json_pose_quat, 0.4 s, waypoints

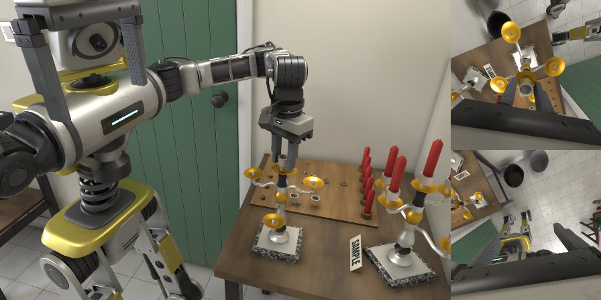R 286 -187 533, 0 0 -100, 0 -100 0, 110. L 393 185 255, 0 0 -100, -91 41 0, 34. Base. Camera 571 -433 648, -41 77 -50, 89 45 -3
{"right": {"position": [0.286, -0.187, 0.533], "rotation": [0.001, -1.000, 0.001, 0.000], "gripper": 0.110}, "left": {"position": [0.393, 0.185, 0.255], "rotation": [0.001, -0.542, 0.840, 0.001], "gripper": 0.034}, "base": [0.000, 0.000, 0.000]}

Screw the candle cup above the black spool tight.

{"left": {"rotation": [0.000, -0.852, 0.523, 0.002]}}
